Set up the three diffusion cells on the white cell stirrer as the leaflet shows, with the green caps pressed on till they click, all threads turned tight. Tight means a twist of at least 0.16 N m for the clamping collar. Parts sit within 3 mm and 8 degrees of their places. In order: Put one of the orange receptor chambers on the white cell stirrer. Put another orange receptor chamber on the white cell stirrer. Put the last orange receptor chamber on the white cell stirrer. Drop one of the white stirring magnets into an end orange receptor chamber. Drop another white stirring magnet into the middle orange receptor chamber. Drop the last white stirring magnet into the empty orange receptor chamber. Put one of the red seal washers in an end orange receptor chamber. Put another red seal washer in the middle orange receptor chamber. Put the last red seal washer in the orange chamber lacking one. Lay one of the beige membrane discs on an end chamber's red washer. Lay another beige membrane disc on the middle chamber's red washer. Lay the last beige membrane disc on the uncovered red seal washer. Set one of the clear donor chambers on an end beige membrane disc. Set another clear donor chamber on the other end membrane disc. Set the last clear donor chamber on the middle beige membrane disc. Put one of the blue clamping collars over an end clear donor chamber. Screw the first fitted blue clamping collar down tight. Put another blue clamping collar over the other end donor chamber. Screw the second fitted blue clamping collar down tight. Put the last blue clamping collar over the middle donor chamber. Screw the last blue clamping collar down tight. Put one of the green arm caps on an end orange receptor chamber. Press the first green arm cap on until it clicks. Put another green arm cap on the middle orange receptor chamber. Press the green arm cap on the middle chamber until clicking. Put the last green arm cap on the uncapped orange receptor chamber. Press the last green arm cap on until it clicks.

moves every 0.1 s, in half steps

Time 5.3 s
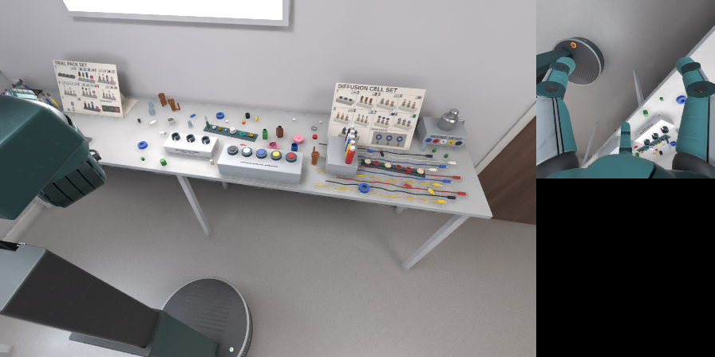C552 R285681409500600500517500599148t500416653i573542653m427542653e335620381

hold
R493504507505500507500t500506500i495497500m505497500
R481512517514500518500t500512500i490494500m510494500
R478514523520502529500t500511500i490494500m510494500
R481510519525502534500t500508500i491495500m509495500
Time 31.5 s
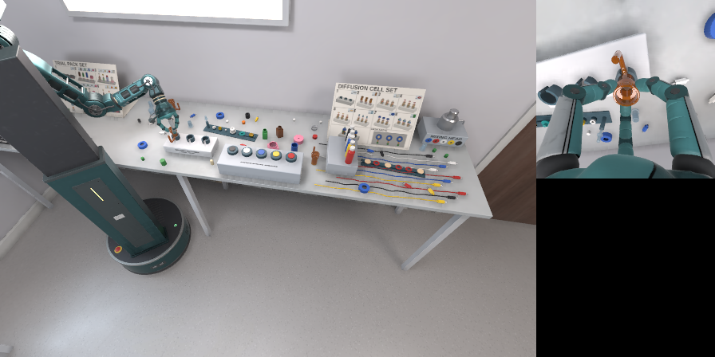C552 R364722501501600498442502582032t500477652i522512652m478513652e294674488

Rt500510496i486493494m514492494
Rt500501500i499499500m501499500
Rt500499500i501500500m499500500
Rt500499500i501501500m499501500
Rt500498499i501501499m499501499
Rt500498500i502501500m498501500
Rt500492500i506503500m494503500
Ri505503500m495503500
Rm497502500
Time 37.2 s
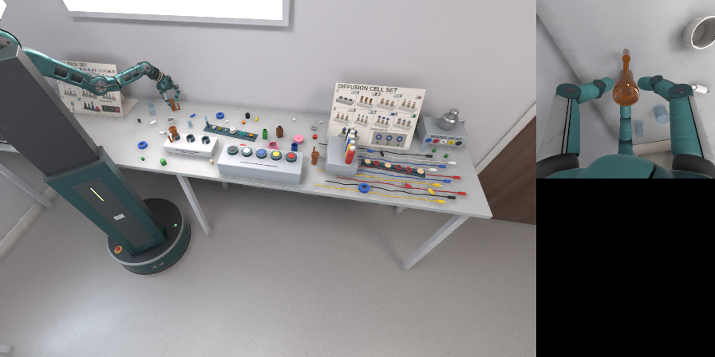C552 R339734580500600500416500446040t500472652i525514652m476514652e288665516

Rt500504500i496498500m504498500
Rt500504500i496498500m501499500
Rt500503499i495497498m505497498
Rt500510496i486492493m515491493
Rt500517492i478487488m523487487
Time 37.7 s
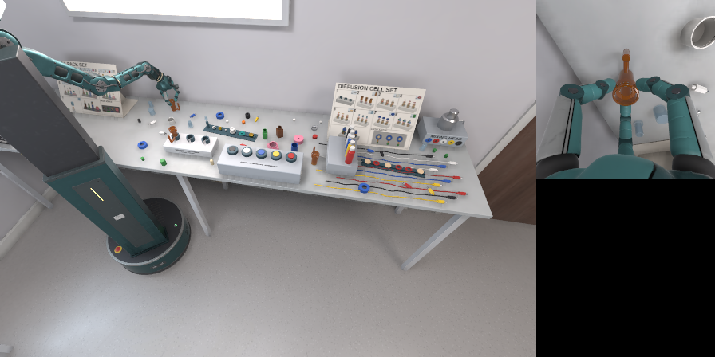C552 R339734580500600500416500446034t500475652i522513652m478513652e288665516

Rt500518491i477487487m524486486
Rm523487487
hold
Rt500516493
hold
R500484500
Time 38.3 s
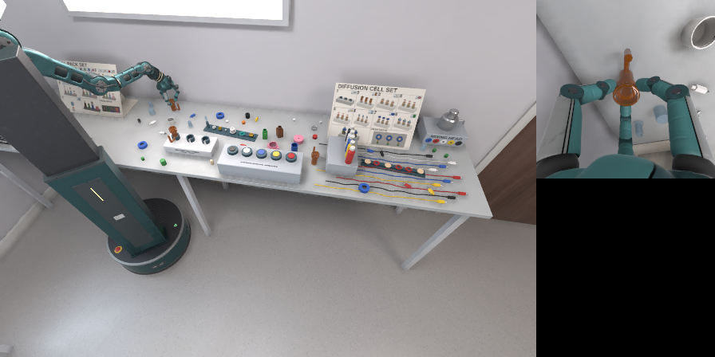C552 R338734580500600500416500446033t500476651i522513652m479512651e288665516

R500456500
R500426500
R499406499
R506396486500508500500
R518398467500518500500
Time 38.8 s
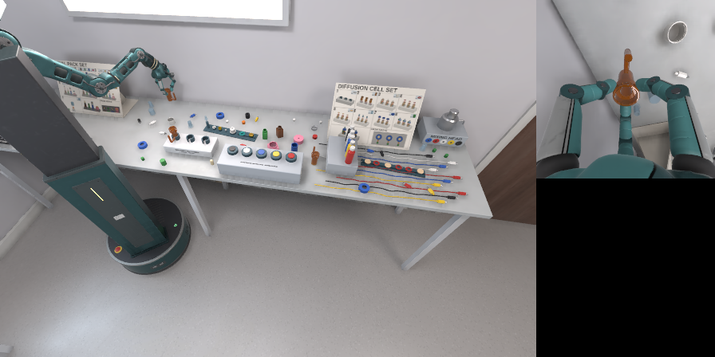C552 R339712578500600501414500449033t500476651i522513652m479512651e287666515

R534418441500528500500
R545448418500536500500
R552474405499540501500
R554486401497542500500
R554488404497540500500
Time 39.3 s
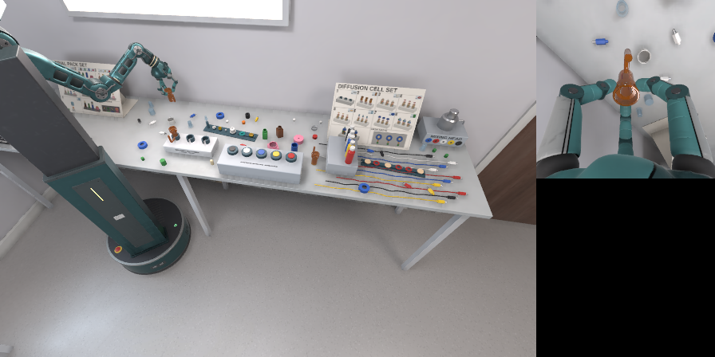C552 R351702556500600501402500480033t500476651i522513652m479512651e291668508

R552490405499540499500
R552490408500540500500
R550490408500540500500
R551488410499540499500
R552490408497540500500
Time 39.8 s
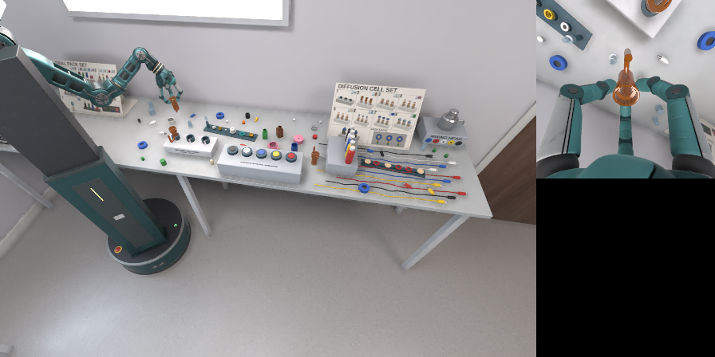C552 R365699532501600501401501515033t500476651i522513652m479512651e297669500

R552488408499542501500
R551488407500542500500
R550490408499540499500
R550490408499538499500
R547496414500536500500
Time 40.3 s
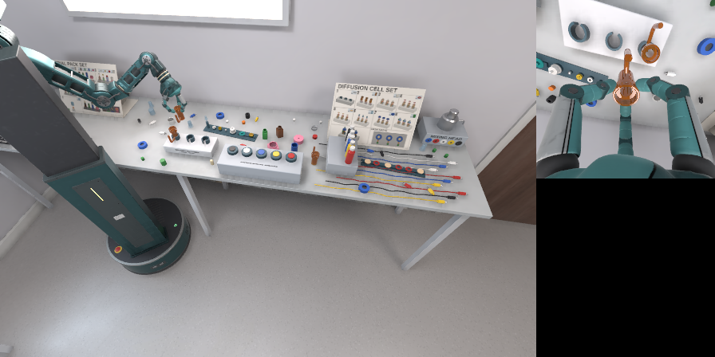C552 R378697508501600500413500549033t500476651i522513652m479512651e306666493

R541502425500532500500
R533514442499524499500
R521526462499514499500
R510528482
Ri477487487m523488488
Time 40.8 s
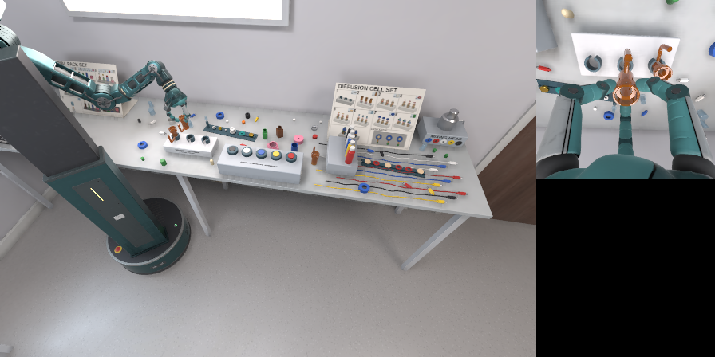C552 R384702497500600500421500562033t500476651i522513652m479512651e310664488

R500502500
hold
hold
R503522500499500501500
R503544500500500503500i477488487m523488488
R500554500500500503500i477488487m523488488
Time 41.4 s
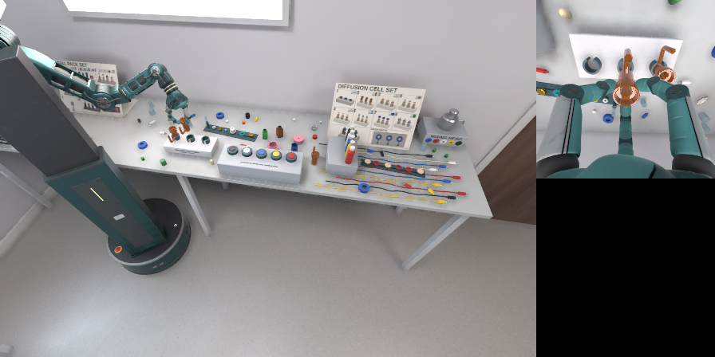C552 R384706497500600500421500562033t500476651i522513651m479512652e310664488

R500548500i477488487m523488488
R500540500i477488488m523488488
R500528500i477488488m523488488
R500516500i477488488m523488488
Ri477488488m523488488
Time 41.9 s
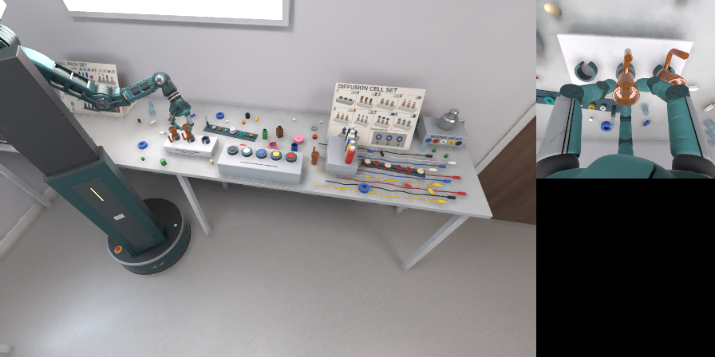C552 R385715497499600500421499562033t500476651i522513651m479512652e309665488

Ri477488488m523488488
Ri477488488m523488488
Ri477488488m523488488
R499504499i477488488m523488488
R499508499i477488488m523488488
R500512500i477488488m523488488
R500512500i477488487m523488488
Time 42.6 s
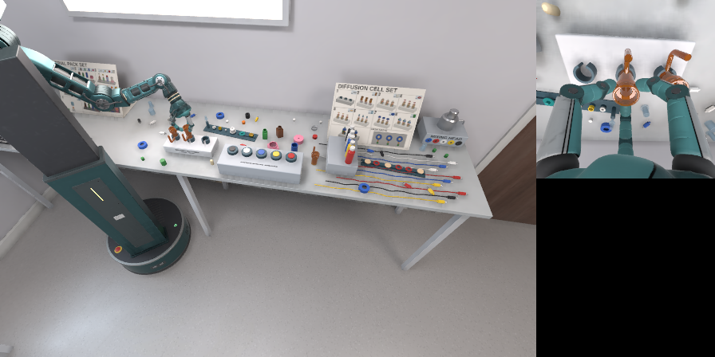C552 R384717497499600500421499562033t500476651i522513651m479512652e308665488

R500510500i477488487m523488488
R500510500i477488488m523489488
R500512500i477488488m523489488
R500512500i477488487m523489488
R499512499i477488487m523489488
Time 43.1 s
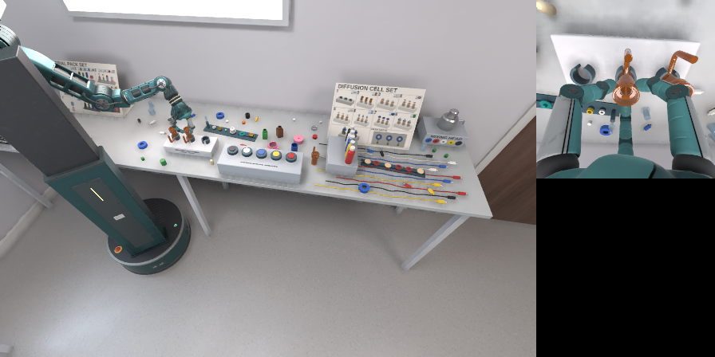C552 R385720497499600500421499562033t500476651i522513651m479512652e308665488

R500510500i477488487m523489488
R500512500i477488487m523489488
R500510500i477488487m523489488
Ri477488487m523489488
R497504500i477488488m523489488
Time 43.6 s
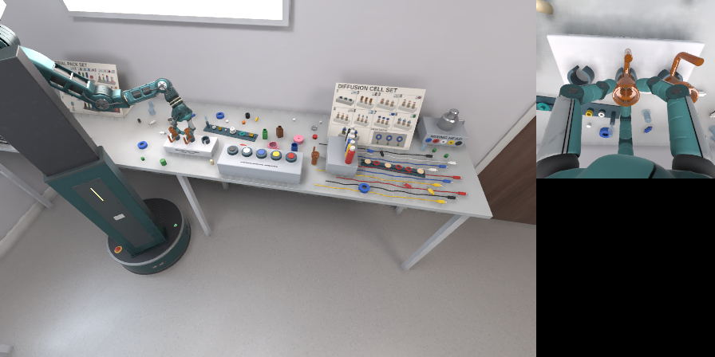C552 R385722497499600500421500562033t500476651i522513651m479512651e308665488

Ri477488488m523489488
Ri477488488m523489488
R500500500i477488488m523489488
Ri477488487m523489488
Ri477488487m523489488
Ri477488488m523489488
Ri477488488m523489488
R500500500i477488487m523489488
Ri477488487m523489488
Ri477488487m523489488
Ri478489488m522489489
Rt500508497i489495496m511495496
Rt500499500i499500500m500500501
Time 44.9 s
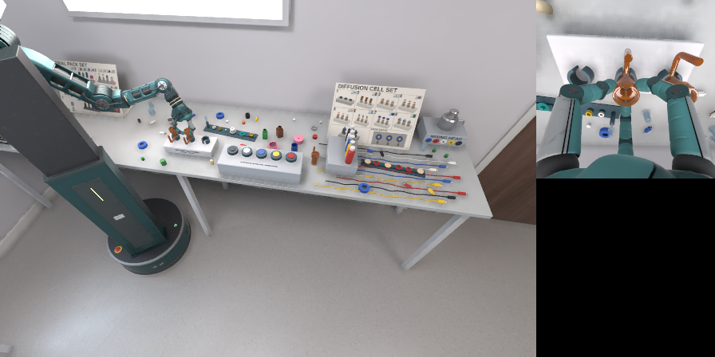C552 R384722497499600500421500562033t500476651i522513651m478513652e308665488

Ri501500500m499500500
Rt500499500i501501500m499501500
Rt500498499i501501499m499501499
Rt500497500i502501500m498501500
Rt500494500i505503500m495503500
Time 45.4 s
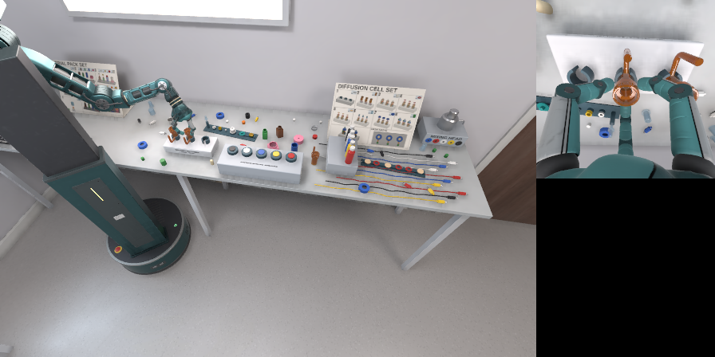C552 R384722497499600500421499562040t500472651i525514652m475514652e308665488

Rt500495501i504502501
hold
hold
hold
R499474501t500496500i503502500m497502500
R494448503
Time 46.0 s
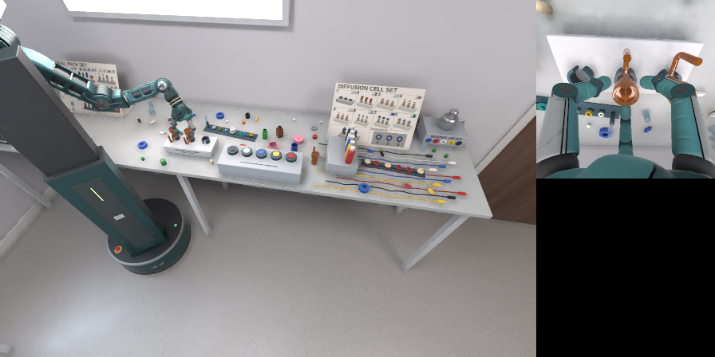C552 R384721497499600500421499562050t500466652i529517652m471517652e308665488

R479428507500496500500
R458426514500494500500
R428444524500490500500
R405470532499488501500
R394490535500484503500
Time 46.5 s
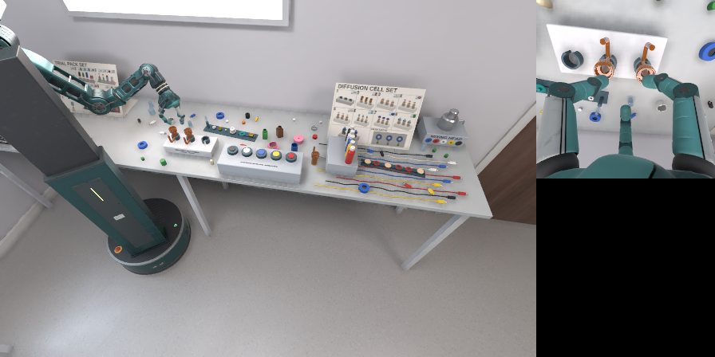C552 R371706502500600500418500557056t500464652i531518652m469518652e299671488

R392496537501482501500
R391502535500480503500
R391502535499480501500
R392502537499478501500
R392500537501476501500
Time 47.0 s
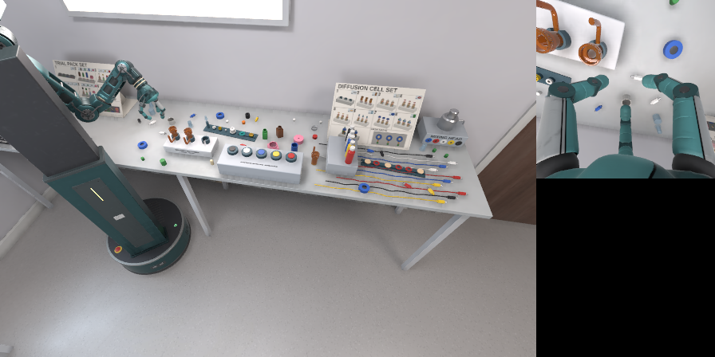C552 R343705511500600499409501541056t500464652i531518652m469518652e280679486

R392502537501472501500
R392502537501470501500
R392502537500468503500
R395500537500466503500
R395504537501464501500
